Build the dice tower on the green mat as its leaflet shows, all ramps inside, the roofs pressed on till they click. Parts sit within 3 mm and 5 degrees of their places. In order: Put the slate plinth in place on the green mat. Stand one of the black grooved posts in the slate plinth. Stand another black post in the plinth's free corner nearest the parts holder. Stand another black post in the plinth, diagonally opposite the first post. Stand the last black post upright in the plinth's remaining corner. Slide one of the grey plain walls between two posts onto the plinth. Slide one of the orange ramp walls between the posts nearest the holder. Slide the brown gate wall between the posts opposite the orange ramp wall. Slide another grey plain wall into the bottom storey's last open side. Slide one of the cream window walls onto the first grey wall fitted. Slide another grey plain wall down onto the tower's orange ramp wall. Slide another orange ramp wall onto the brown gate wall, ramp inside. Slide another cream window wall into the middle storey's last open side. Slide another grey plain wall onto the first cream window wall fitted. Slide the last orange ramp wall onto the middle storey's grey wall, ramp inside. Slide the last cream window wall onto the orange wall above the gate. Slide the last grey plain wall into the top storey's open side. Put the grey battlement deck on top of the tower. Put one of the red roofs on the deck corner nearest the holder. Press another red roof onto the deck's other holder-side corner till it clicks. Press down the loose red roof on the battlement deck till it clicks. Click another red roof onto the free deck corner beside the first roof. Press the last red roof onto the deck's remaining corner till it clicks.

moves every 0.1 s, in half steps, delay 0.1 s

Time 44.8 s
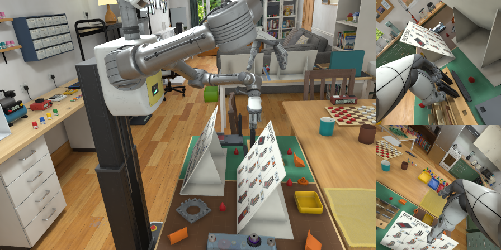C524 R569559507500600500599500484104t509490633i525612635m507613635r489613631e525514426 L573653577500600500509500600035t515475633i525424635m507424635r489456571e505603648

hold
hold
Lt500500501i500501500m500501500
Lt500497501i500504500m500505500
Lt501493500i500508500m500508500
Lt502490500i500510500m500510500
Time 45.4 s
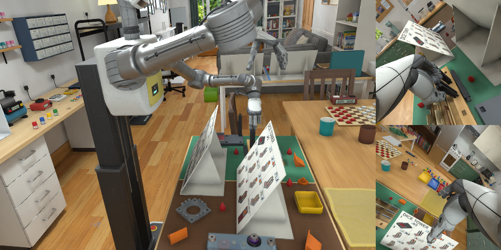C524 R569559507500600500599500484104t509490633i525612635m507613635r489613631e525514426 L573654577500600500509500600030t515473634i526426635m507427635r489456571e505603648

Lt501496500i500504500m499505500
Lt500497500i500504500m499504500
Lt500497499i500502499m500502499
Lt501488497i499505499m500505498r500500498
Lt502481493i499508497m500508496r500500497
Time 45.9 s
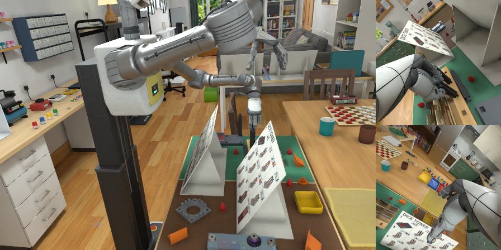C524 R569559507500600500599500484104t509490633i525612635m507613635r489613631e525514426 L573654577500600500509500600017t516467634i526434635m507434635r489456571e505603648

Lt502480493i498509497m499509496r500500497
Lt501480494i498510497m499511496r500500497
L497486498t501481494r500500497
L497474498t501481494r500500497
L498472499t501480494r500499497
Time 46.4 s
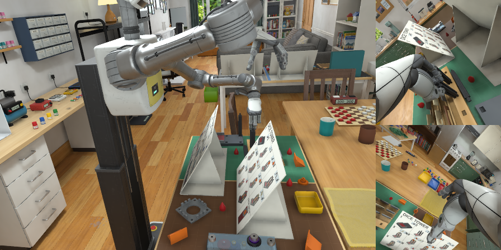C524 R569559507500600500599500484104t509490633i525612635m507613635r489613631e525514426 L573653577500600500509500600015t516465634i525434635m506435635r489456566e505602649

L498476499t501480493r500499497
L498484499t501480493r500499497
Lt501480493
Lt501481493r500499498
Lt501481493
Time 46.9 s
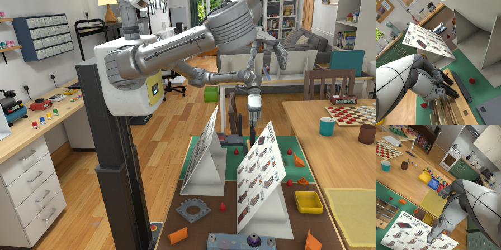C524 R569559507500600500599500484104t509490633i525612635m507613635r489613631e525514426 L573649577500600500509500600014t516465634i525434635m506435635r489455561e505601649

L496496500t500481493r500499499
L490484508500502500500t500481493
L482474524500504500500t500481493
L464476553498508499500t500481493
L447486575498510499500t500481494e448476547
L447498575500510500500t500481494
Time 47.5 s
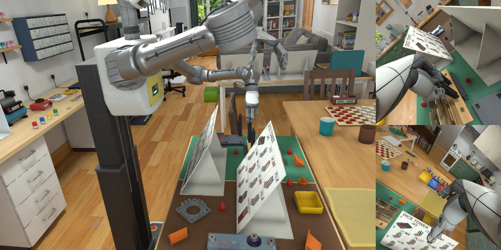C524 R569559507500600500599500484104t509490633i525612635m507613635r489613631e525514426 L567645585501600499513501599014t516465634i525434635m506435635r489454560e498596658

L458510561500508500500t500481494
L477522532499506502500t500481493
L492528509t500480493
L498520499t499480493
Lt499481494
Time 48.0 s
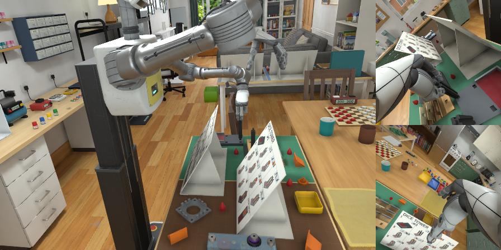C524 R569559507500600500599500484104t509490633i525612635m507613635r489613631e525514426 L560650596501600498519502598014t516465634i525435635m506435635r489454560e491595661

Lt499481494
Lt499481493m500510495
Lt499480493i499509497
Lt499480493
L499498497t499481494
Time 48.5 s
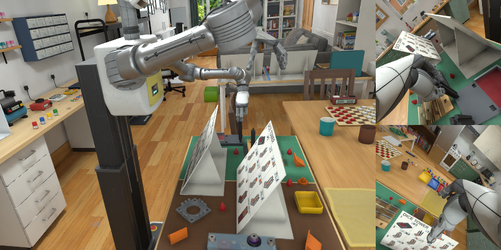C524 R569559507500600500599500484104t509490633i525612635m507613635r489613631e525514426 L560650596501600498519502598014t516465634i525435635m507435635r489454560e491595661

L499502497t499481494
L499504497t499481494
L498504496501500498500t499480493
L497506498t499480493
L497508498t498480493
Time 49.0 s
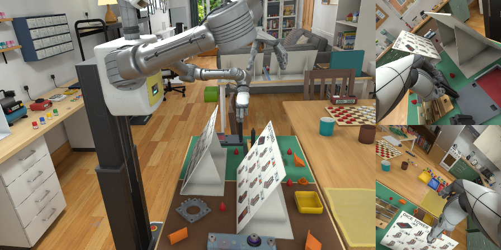C524 R569559507500600500599500484104t509490633i525612635m507613635r489613631e525514426 L561651596501600499519501598015t516466634i525435635m507435635r489454560e491596661

L498506499t498481493
L498502499t498481493
Lt498481494
L497498498t498481494
Lt498481494
L497500498t498480493
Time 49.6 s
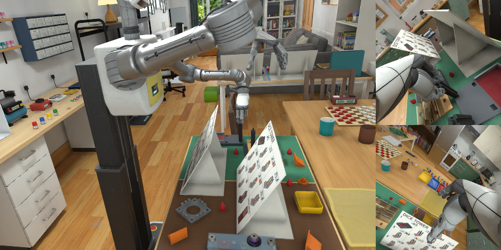C524 R569559507500600500599500484104t509490633i525612635m507613635r489613631e525514426 L561653596501600499519501598015t516466634i525435635m507435635r489454560e491597660

L498504499t498480493
L498506499t498480493
L497508498t498480493
L497506498t498481493
Lt498481493
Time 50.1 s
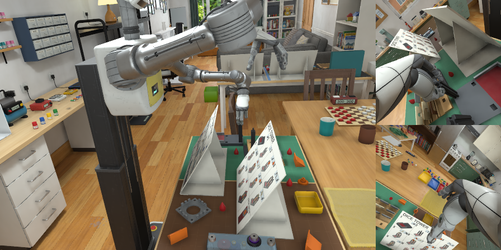C524 R569559507500600500599500484104t509490633i525612635m507613635r489613631e525514426 L560655596501600499519501598014t516466634i525435635m507435635r489454560e491598660

Lt499490497i500504499m499505498
Lt500500501i500500501m500500501
Lt500501500i500499500m500499500
hold
Lt500500499i500499499m500499499
Lt500501500i500499500m500499500
Lt499504500i500494500m500495500r500500501
Lt499506500i500493500m500493500r500502505
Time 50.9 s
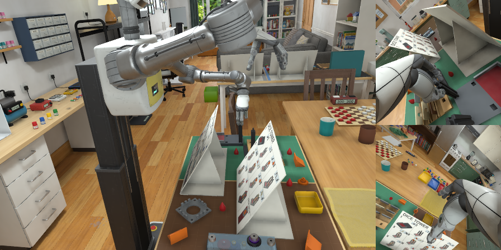C524 R569559507500600500599500484104t509490633i525612635m507613635r489613631e525514426 L560655596501600499519501598022t515469634i525431635m507431635r489454560e491598660

Lt499504500r500501506
Lt500501500r500501506
L498482499r500501506
L498456499
L503434481500498500500t500502500i500497500m500497500r500501503
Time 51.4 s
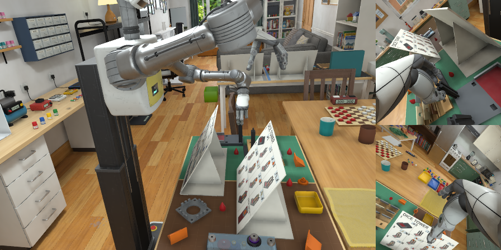C524 R569559507500600500599500484104t509490633i525612635m507613635r489613631e525514426 L561651596501600499519501598031t515473634i525426635m507426635r489456570e491596661

L512426448
L521438416502496501500t500502500m500498500
L530460391502494501500
L534482381500494500500
L532498385500494500500
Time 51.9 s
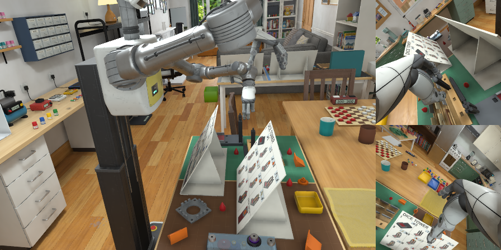C524 R569559507500600500599500484104t509490633i525612635m507613635r489613631e525514426 L567638573500600500515500599035t514475634i525423635m507423635r489457571e507597651

L522516412500494500500
L508532458
L498530489
L496514500
hold
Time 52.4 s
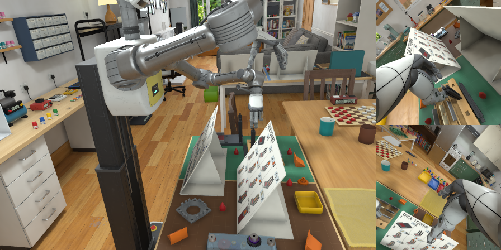C524 R569559507500600500599500484104t509490633i525612635m507613635r489613631e525514426 L570644562500600500512500599036t514475634i525423635m507423635r489457571e512603643

L498500499
hold
hold
L498506499500498500500
L499514502500496500500
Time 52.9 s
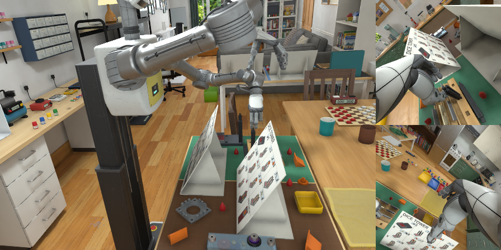C524 R569559507500600500599500484104t509490633i525612635m507613635r489613631e525514426 L571645562500600500511500599036t514475634i525423635m507423635r489457571e511603643

L497518501500496500500
L498520499500496500500
L499524497
L497528498
L497528498
